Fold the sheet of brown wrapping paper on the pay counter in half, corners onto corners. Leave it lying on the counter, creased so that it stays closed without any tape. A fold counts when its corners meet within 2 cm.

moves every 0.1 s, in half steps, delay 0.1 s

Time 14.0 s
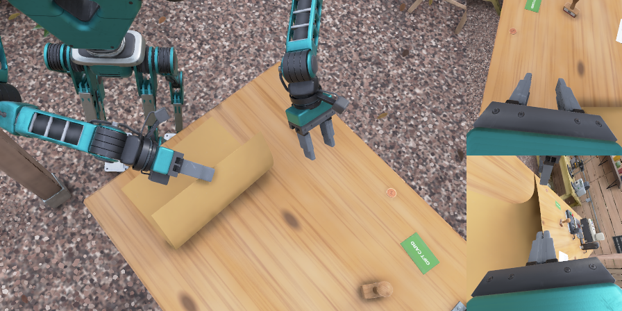C567 R498696320590541488534414461001e381687355 L561707341537577448419499442050e548663443

R475536522496494496500 L496500500
R459550534495492494500 L475496504502496499500
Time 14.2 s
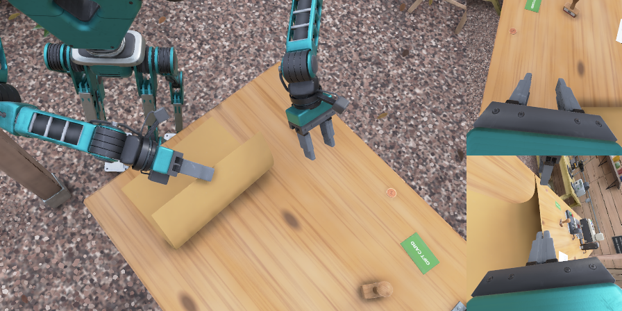C567 R496699322591540488533413463001e377691355 L561707341537577448419499442050e548663443

R449560546495492494500 L449492510503492501500
R446564552496494496500e433562527 L422488515504490503500
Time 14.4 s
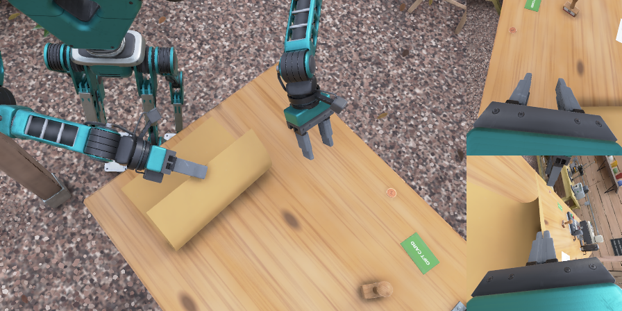C567 R491705326592538490532412465001e370697357 L558706341538577449420500440050e548663442

R443560556 L404488515504488503500
R442554558 L395492510504486503500
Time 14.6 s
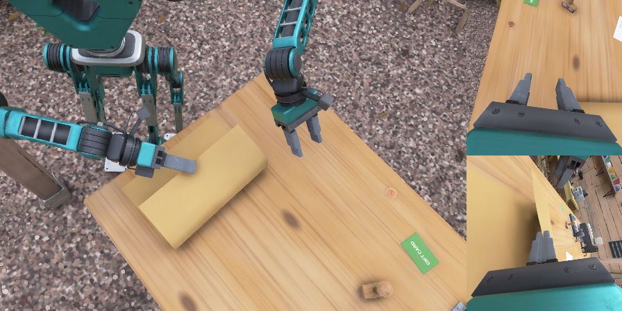C567 R485712332593536491532411467001e363704360 L548705343539578452422500437050e549662439

R442550558500498500500 L394494507504488503500
R454542550501498502500 L392498503504492503500
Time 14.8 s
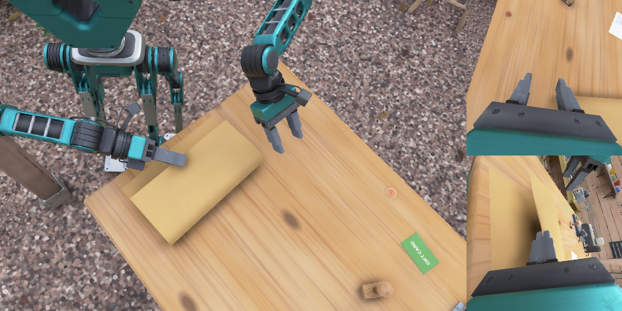C567 R478718338593536491532411467001e355708364 L536704344541579454426500433050e550662431

R467532537 L394500498501494502500
R482518518503500501500 L398504484501496502500
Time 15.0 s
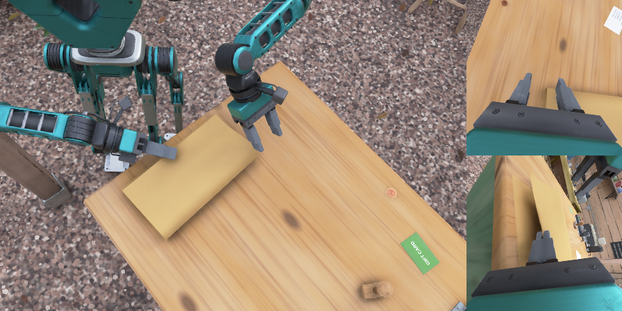C567 R474722343593537492532411467001e351711367 L524704344542580456428500431050e550662421

Re495502503 L402508469e479494374
L411514448e466492371
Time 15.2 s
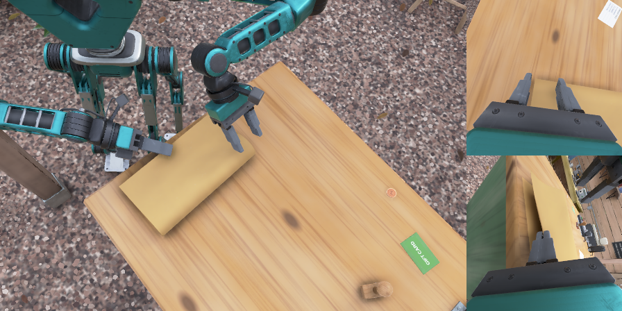C567 R472724345593537492532412466001e350711367 L513704342542580457428500430050e548661407

L426516432e456496381
L442518438
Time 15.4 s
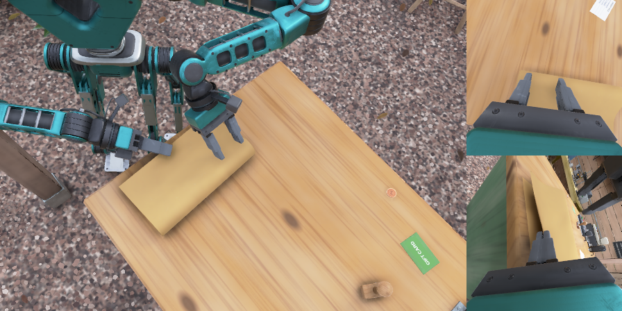C567 R472723345593537492532412466001e350711367 L504706336542580457429500430050e543661393

L458514452
L478508475
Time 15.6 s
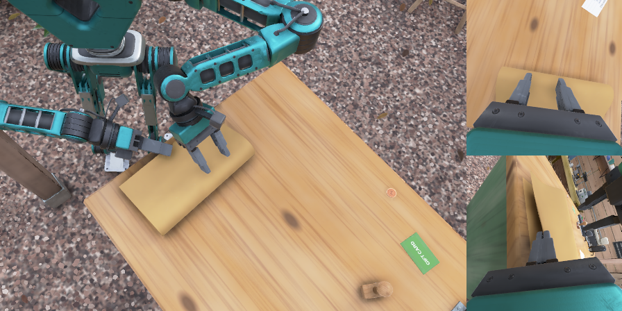C567 R472724345593537492532412466001e350711367 L498708329542580457429500430050e539661386

hold
hold
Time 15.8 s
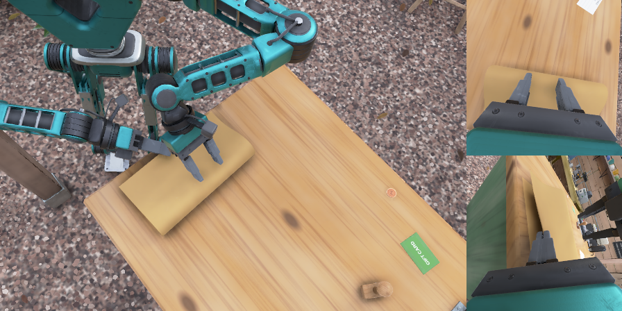C567 R472723345593537492532412466001e350711367 L496708327542580457429500430050e538661385

hold
hold
